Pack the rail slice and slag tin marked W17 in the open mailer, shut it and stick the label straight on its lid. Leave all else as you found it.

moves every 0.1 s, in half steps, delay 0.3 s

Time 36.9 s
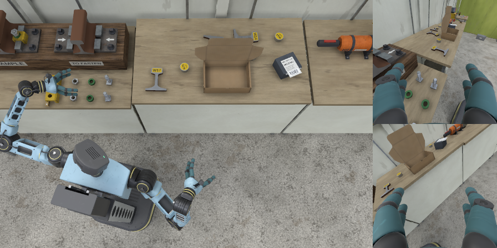C572 R511895314540547579575533442112t519434631i519566631m481566631r481434631e482944259 L344890431586540533539491409112t519566631i519434631m481434631r481566631e263906355

hold
R500496500 L500496500
R500486500e500486500 L500486500e500486500
R500472500e500472500 L500470500e500470500
R501456498e500456500 L501454498e500456500
R499442497e504442500 L499442497e501450503
R499434497e507436499 L499434497e502446505
R500436500e504438500 L500438500e502444505
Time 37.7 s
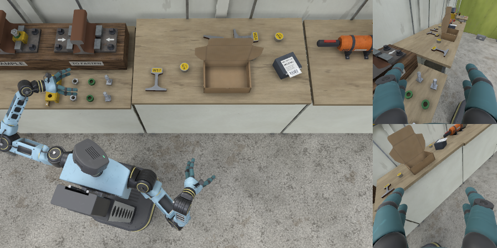C572 R511892314540547579575533442112t519434631i519566631m481566631r481434631e483940259 L344887431586539533539491409112t519566631i519434631m481434631r481566631e263903355

R500438500e503440499 L500438500e501442503
R500442500e500442500 L500442500e500444500
R500444500e498444499 L500444500e500444500
R500446500e498446499 L501444498e499444497
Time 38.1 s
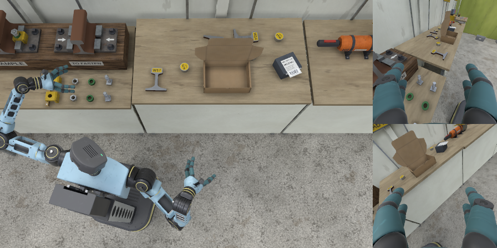C572 R511883314540547579575533442112t519434631i519566631m481566631r481434631e483932259 L343879431586540533539491409112t519566631i519434631m481434631r481566631e263896356

R501444498e500446500 L501444498e500444500
R501446498e498448499 L500446500e499444497
R499446497e500446500 L500446500e500446500
R498448499e500448500 L498448499e500448500
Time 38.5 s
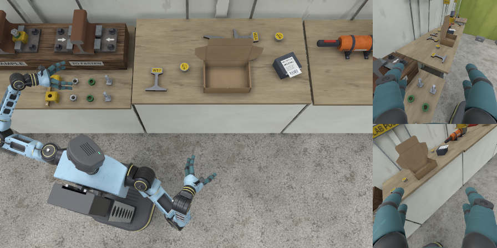C572 R511873314540547578575533442112t519434631i519566631m481566631r481434631e483921258 L344868431586540533539491409112t519566631i519434631m481434631r481566631e263885356

R498448499e500450500 L498448499e500450500
R500456500e495456502 L501456498e498448495
R500468500e490468501 L501468498e498454492
hold
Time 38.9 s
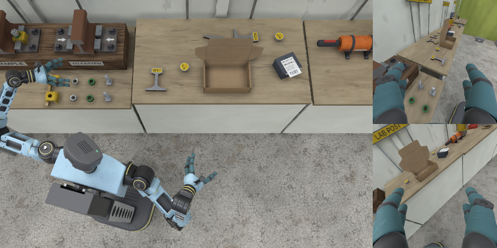C572 R511864314540547578575533442112t519434631i519566631m481566631r481434631e484912258 L344859431586540533539491409112t519566631i519434631m481434631r481566631e263876356

hold
hold
hold
B500499500
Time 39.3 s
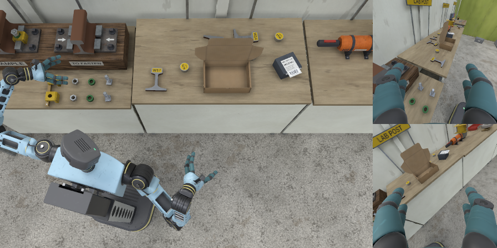C572 R511859314540547579575533442112t519434631i519566631m481566631r481434631e482908259 L344854430586540533539491408112t519566631i519434631m481434631r481566631e263870355

B501496501
B503491503
B505484505
B507478507
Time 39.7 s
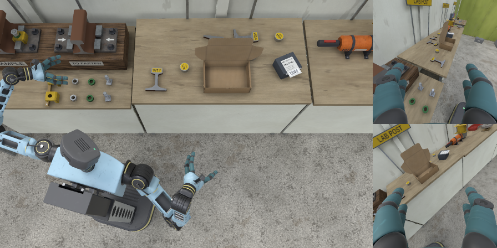C572 R511859314540547579575533442112t519434631i519566631m481566631r481434631e482908259 L344854431586539533539491409112t519566631i519434631m481434631r481566631e263870355

B509473509
B510468511
B512463512
B514458514
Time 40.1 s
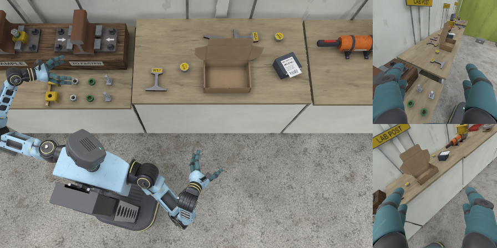C572 R520859317538547579576533444112t519434631i519566631m481566631r481434631e493908261 L351854430585539535541491409112t519566631i519434631m481434631r481566631e272870353

B515454515
B516450517
L503498499 B518446518
B519442519
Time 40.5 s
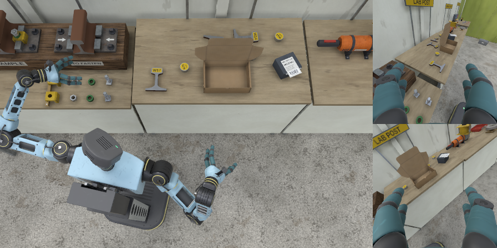C572 R538859323535547581578533447112t519434631i519566631m481566631r481434631e513908267 L364854430584539538545491411112t519566631i519434631m481434631r481566631e288870349

B520439520
B521436521
B522434522
B523433522
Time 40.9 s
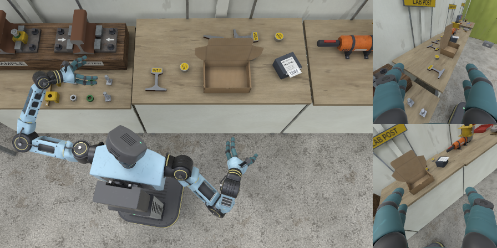C572 R563859334530547583581533451112t519434631i519566631m481566631r481434631e541908276 L383854430581539543550491414112t519566631i519434631m481434631r481566631e312870345

B523432523
B523430523
B523429523
B523430523
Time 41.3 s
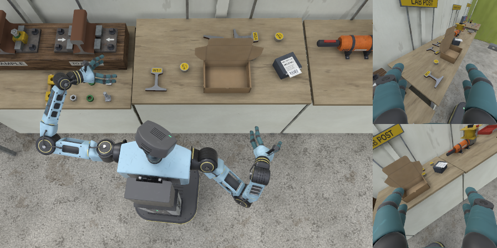C572 R591859348525547585584533457112t519434631i519566631m481566631r481434631e573908288 L405854432578539548556491417112t519566631i519434631m481434631r481566631e340870343

B523431523
B523432523
B523433522
B522435522
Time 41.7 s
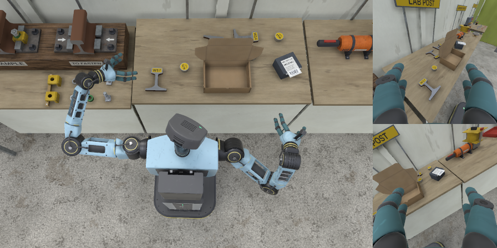C572 R620859364519547586587533463112t519434631i519566631m481566631r481434631e606908304 L428854435575540554561491422112t519566631i519434631m481434631r481566631e369870342

B521437521
B520440520
B518443518
B517447517
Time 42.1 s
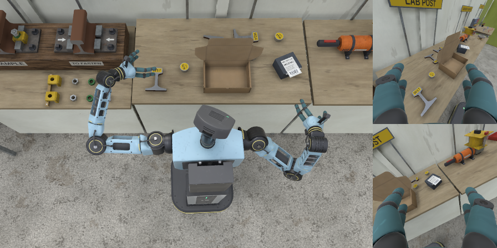C572 R642859380514547587589533468112t519434631i519566631m481566631r481434631e628908317 L447854439571540558566491425112t519566631i519434631m481434631r481566631e390870342

B516451516
B515455515
B513459514
B512464512
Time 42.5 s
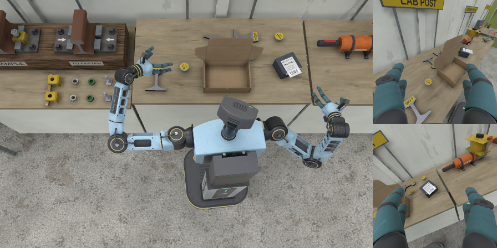C572 R665859397508547588591533474112t519434631i519566631m481566631r481434631e658908336 L467854444568540562570491429112t519566631i519434631m481434631r481566631e419870345

B510470510
B508475508
B506481506
B504486505
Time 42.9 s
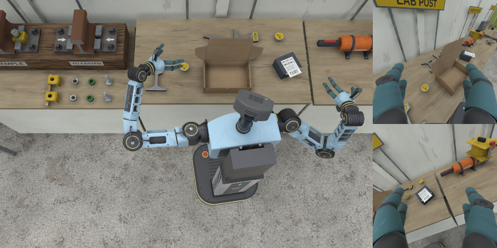C572 R678859409505547588592533477112t519434631i519566631m481566631r481434631e674908347 L478854449565540565573491432112t519566631i519434631m481434631r481566631e434870347

B502492503
hold
hold
hold
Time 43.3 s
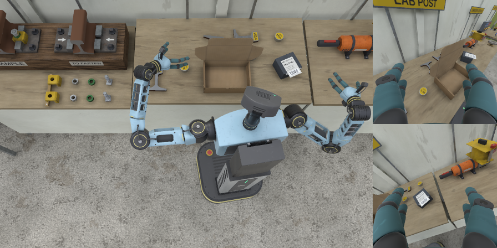C572 R683859413504547588592533478112t519434631i519566631m481566631r481434631e679908351 L482854450564540566574491433112t519566631i519434631m481434631r481566631e439870348

hold
hold
R490506522495500504500t500502500i500498500m500498500r500502500 L491520504494496503500t500498500i500503500m500503500r500497500
R477514547488500509500t500512500i500488500m500488500r500512500 L476546510486494508500t500488500i500512500m500512500r500488500
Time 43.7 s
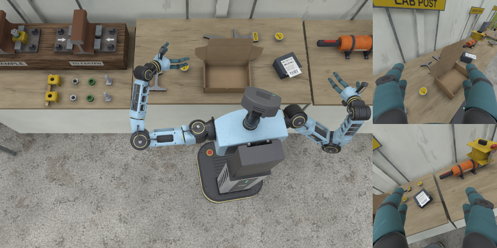C572 R683859413504547588592533478112t519434631i519566631m481566631r481434631e680908351 L482854450564539566574491433112t519566631i519434631m481434631r481566631e440870348

R460524578480500516500 L457578516474488513500t500488500i500512500m500512500r500488500
R447534598473500520500t500511500i500489500m500489500r500511500e531452514 L447600519465482518500t500489500i500511500m500511500r500489500
R437544612469502524500t500511499i500490499m500490499r500510499e537440524 L439614519455478524500t500489500i500511500m500511500r500489500
R432550613466502525500t500511500i500489500m500489500r500511500e541432538 L438620518451474528500t500489500i500511500m500511500r500489500
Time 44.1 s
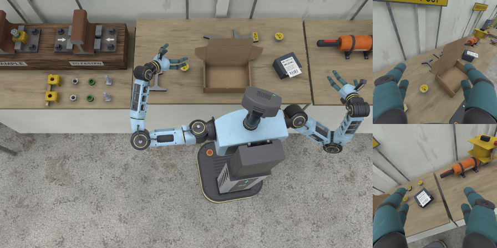C572 R680861419502552585591535477097t519444632i519557632m481557632r481443632e681905351 L479860451561546565576489436097t519556631i519443631m481443631r481557631e440870348

R427554613465504527500t500511500i500489500m500489500r500511500e541430550 L437622516445472529500t500489500i500511500m500511500r500489500
R425558609464504528500t500505500i500495500m500495500r500505500 L437624516444470531500t500489500i500511500m500511500r500489500
R423560608462506527500t500504500i500496500m500496500r500504500 L438622514442470532500t500489500i500511500m500511500r500489500
R422562606462506527500i500496500m500496500r500504500 L440622515442468532500t500489500i500511500m500511500r500489500
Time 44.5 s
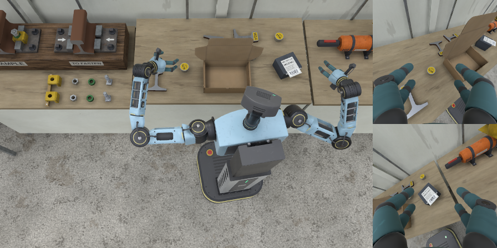C572 R669869437494567574585542468073t519457631i519545631m481545631r481455631e688894356 L468880454545569556585485450072t519543631i519455631m481455631r481545631e440872353

R420564602461506526500t500505500i500492500m500492500r500508500 L444620515442466532500t500489500i500512500m500512500r500488500
R416564600461506526500t500501500i500497500m500497500r500503500 L447622514442466532500t500495500i500510500m500510500r500490500
R414564596459506525500t500506499i500491499m500491499r500509499 L452624513442466532500t500495500i500505500m500505500r500495500
R412566595459508525500t500499500i500501500m500501500r500499500 L458624511445466529500t500497499i500503499m500503499r500497499
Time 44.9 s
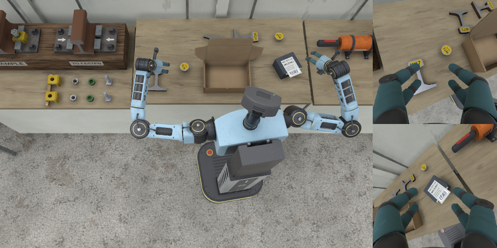C572 R656879455485580558577546456063t519461631i519540631m481540631r481460631e693882370 L458901456524590536595487470046t519530631i519467632m481467632r481533632e440875364

R410566595457508525500 L470608509455472524500t500492498i500509497m500509497r500491497
R407566591455510524500m500504500 L481586506467478519500t500499500i500502500m500502500r500498500
R404564589455510524500 L493554501481486510500
R401564585455512521500e437472632 Lt500503501
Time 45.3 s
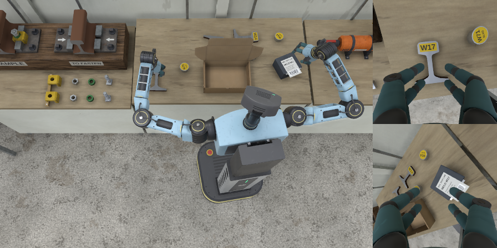C572 R642890471475589538569544442058t519462631i519537631m481537631r481463631e692872390 L450921458505600508600496491033t519524631i519474631m481474631r481526631e443880378

R401564583455514521500e422474631
R398566579454516518500 Le501496503
R396570574454518514500
R393574567454520509500
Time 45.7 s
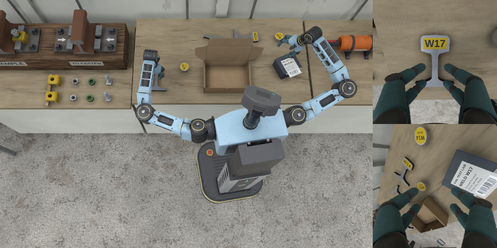C572 R626901485465593514560534427061t519461631i519539631m481539631r481461631e683867412 L449928458500600500600500497034t519525631i519475631m481475631r481525631e444881382

R396584553458524502500
R402588538463528493500
R423582520472526489500
R446570507483522486500
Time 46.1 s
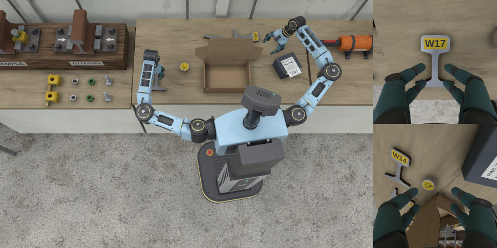C572 R609913496460591493550515415061t519461631i519539631m481539631r481461631e665867431 L449928458500600500600500497034t519525631i519475631m481475631r481525631e444881382

R468544501491514491500
R486522497498508495500
R496506498
L501498498
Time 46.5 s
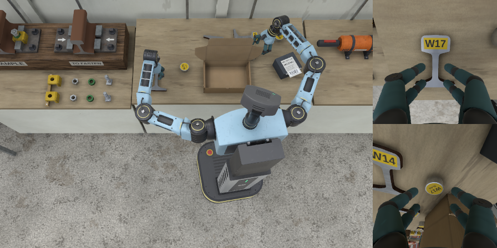C572 R598925498465592485539500408061t519461631i519539631m481539631r481461631e653871438 L449928458500600500600500497034t519525631i519475631m481475631r481525631e444881382

hold
R501500498
hold
hold
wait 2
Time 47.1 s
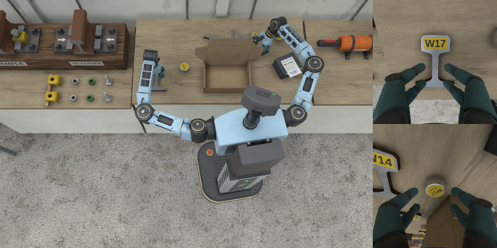C572 R598926498465593486538500407061t519461631i519539631m481539631r481461631e653871438 L449928458500600500600500497034t519525631i519475631m481475631r481525631e444881382

R502498496 L502498496
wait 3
R495518493 L502520496499500502500
R488540489 L503544495
R481556485 L505562496
R478560486 L502564496
R483550489 L501554498
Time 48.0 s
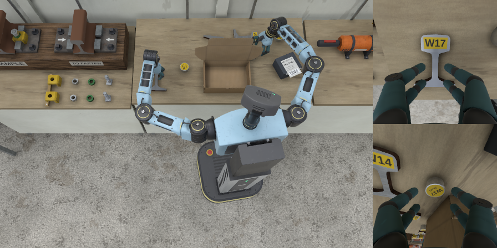C572 R597928498465593486538500407061t519461631i519539631m481539631r481461631e653872438 L449930458500600500600500497034t519525631i519475631m481475631r481525631e444882382

R489538492t500506500i500494500m500494500r500506500 L501540498t500495500i500506500m500506500r500494500
R494522494t500512500i500488500m500488500r500512500 L502522496
Rt500512500m500488500 L502510496t500495500i500506500m500506500r500494500
R499502497t500503499i500495499m500495499r500505499 Lt500495500i500506500m500506500r500494500
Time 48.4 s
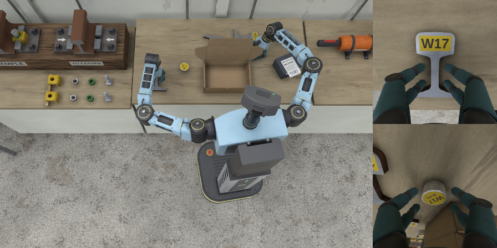C572 R594937496465593486538500407061t519461631i519539631m481539631r481461631e652875438 L449940458500600499600500497034t519525631i519475631m481475631r481525631e445884381

Rt500513497i500480495m500480495r500520495 Lt500495500i500506500m500506500r500494500
Rt500522492i500467487m500466487r500534487 Lt500495500i500506500m500506500r500494500
Rt500525491i500463483m500463484r500538483 Lt500495500i500506500m500503500r500494500
Rt500521493i500467486m500467487r500533486 Lt500499499i500502499m500502499r500498499
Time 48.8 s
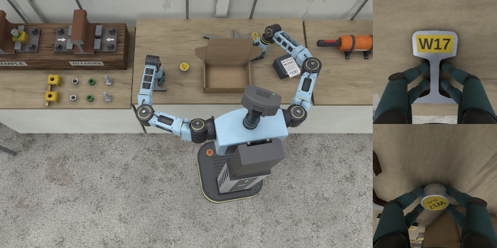C572 R593939496465593486538500407041t519472631i519529631m481529631r481471631e652876438 L449942458500600500600500497020t519518631i519482631m481482631r481519631e445885381

Rt500518494i500471488m500471488r500529488 Lt500489496i500517493m500517493r500483493
Rt499516495i500474490m500474490r500527490 Lt500480489i500531482m500532482r500469482
R501496498t499515496i500476492m500476492r500525491 Lt500473485i500540473m500540473r500461473
R501488498t499514496i500477492m500477492r500524492 L501492498
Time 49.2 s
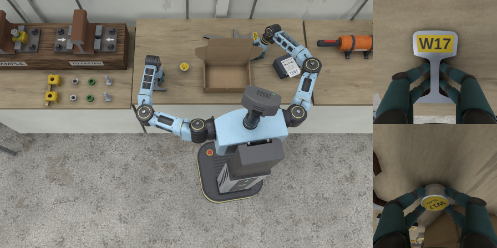C572 R593939496465593486538500407035t519475630i519526631m481526631r481474631e652876438 L449941458500600500600500497015t519516631i519484632m481484632r481515632e445885381

R503478499r500523492 L503480499t500475486
R511458501t500513497i500478493m500478493r500522493 L503460499
R520440504i500479493 L504436497500498500500
R533420506 L514422496502486501500
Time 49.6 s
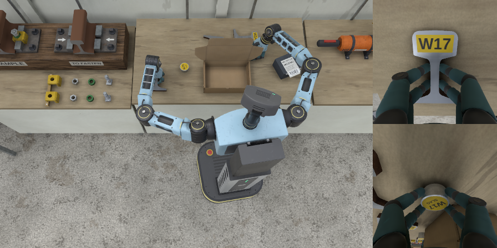C572 R593938496466593486538500407036t519474630i519526631m481527631r481473631e652875438 L449942458500600499600500497011t519513630i519486631m481486631r481514631e445885381

R539408508499502502500 L525416495502472501500
R553414495497504501500m500479493r500521493 L540428494500456500500
R567426477498508499500t499512497i500480494m500480494 L553442495500442500500
R583442447500516500500 L560456494500434500500
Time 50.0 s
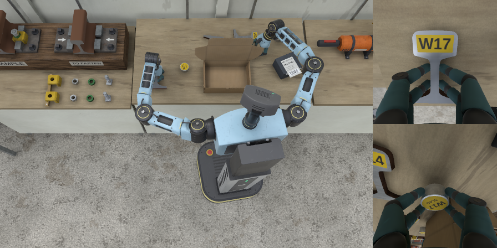C572 R597926497465593486537500407036t519474630i519526631m481527631r481473631e654871437 L450931458499600500600501504011t519513630i519486631m481486631r481514631e444882381

R591454420500522500500r500520494 L565462494500430500500
R582462390500530500500 L564464491500428500500
R562466372500534500500 L561468492500428500500
R522468364499536502500 L558470493500428500500e507492517
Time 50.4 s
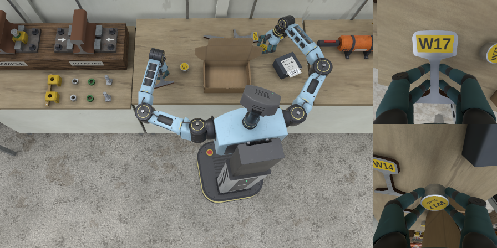C572 R607917493465593488532500405036t519474630i519526631m481527631r481473631e661868433 L458924457499600499595501533011t519513630i519486631m481486631r481514631e444881382

R481472362497538501500 L559470496500428500500
R440474376497536501500 L559470496500426500500
R411480392497534501500e511488479 L559470496500428500500
R387484411497530501500 L556472497500436500500
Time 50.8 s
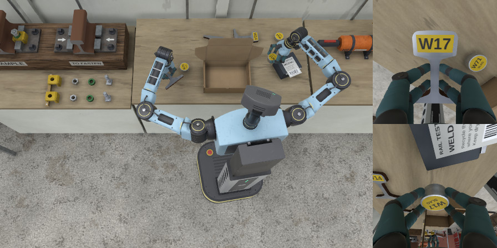C572 R615910471463593497510501401036t519474630i519526631m481527631r481473631e682868412 L469919456500600499570501571011t519513630i519486631m481486631r481514631e446880385

R374488427497526501500 L549474497500446500500
R366492441497522501500 L533480498501466498500
R359494453499518502500
R357498466499516502500e411458588 L506492497
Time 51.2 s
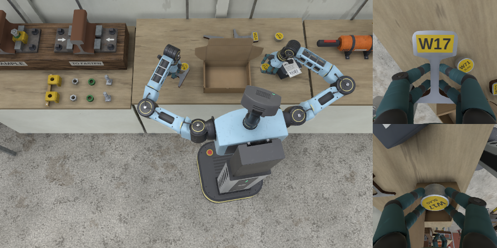C572 R599908456463593503492501400036t519474630i519526631m481527631r481473631e682866412 L478916456500600499539501592011t519513630i519486631m481486631r481514631e447880389

R354500475498514504500e396456587 L502494496500498500500
R354504484498514504500
R356506493501512503500
R358510502501510503500
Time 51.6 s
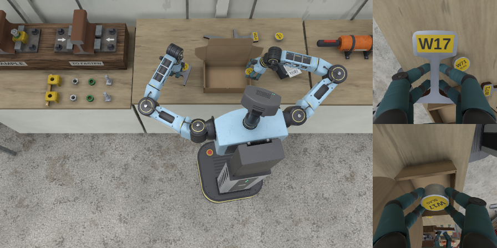C572 R576907450464593506482500402036t519474630i519526631m481527631r481473631e669859425 L480915456500600499532501595011t519513630i519486631m481486631r481514631e448879390

R361514509501508503500
R371516516501506503500
R381518522501506503500
R399518523
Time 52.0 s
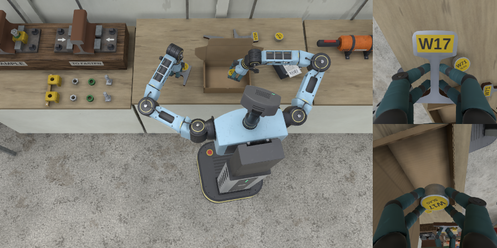C572 R556908450465593508476500403036t519474630i519526631m481527631r481473631e654855435 L480915456500600499532501595011t519513630i519486631m481486631r481514631e448879390

R418516521
R449510514
R474504506
hold
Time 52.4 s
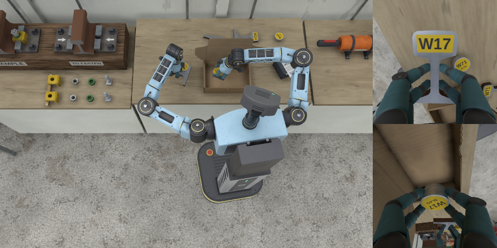C572 R535912455465593509474499404036t519474630i519526631m481527631r481473631e631856441 L480915456500600499532501595011t519513630i519486631m481486631r481514631e448879390

hold
hold
hold
hold
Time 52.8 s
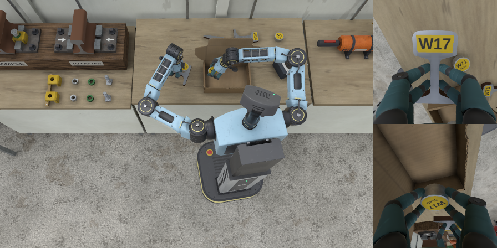C572 R531912456464593509473499404036t519474630i519526631m481527631r481473631e627856442 L480915456500600499532501595011t519513630i519486631m481486631r481514631e448879390

R503522506
R506548515
R506582515
R506602510
R504604502e489542508
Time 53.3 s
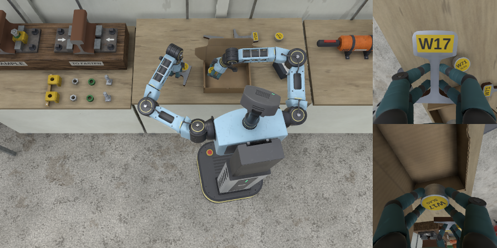C572 R531916457464593509474499404036t519474630i519526631m481527631r481473631e627858442 L480915456500600499532501595011t519513630i519486631m481486631r481514631e448879390

R504592497
R502570496
R504552497t500509498i500485496m500485496r500516496
R504532497t500503499i500495499m500495499r500505499
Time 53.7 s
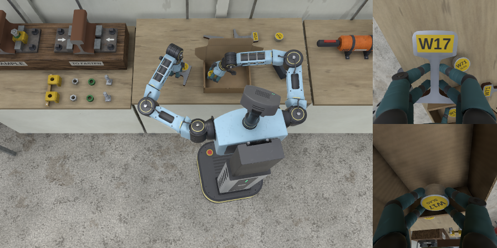C572 R532932458464593509473499404036t519474630i519526631m481527631r481473631e626865443 L480915456500600499532501595011t519513630i519486631m481486631r481514631e448880390

Rt500499500i500501500m500501500r500499500
Rt500497500i500503500m500503500r500497500
Rt500495500i500505500m500505500r500495500
Rt500494500i500506500m500505500r500495500
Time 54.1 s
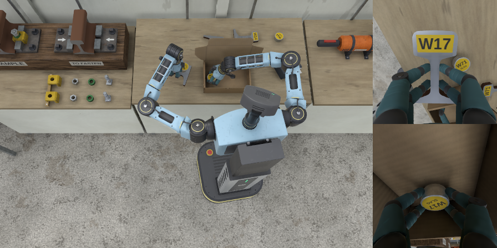C572 R532938458464593509474499404038t519473630i519527631m481528631r481472631e625868444 L480915456500600499532501595011t519513630i519486631m481486631r481514631e448880390

Rm500504500
Rt500496501m500502500r500498500 L504492497
R503494499
R503472499
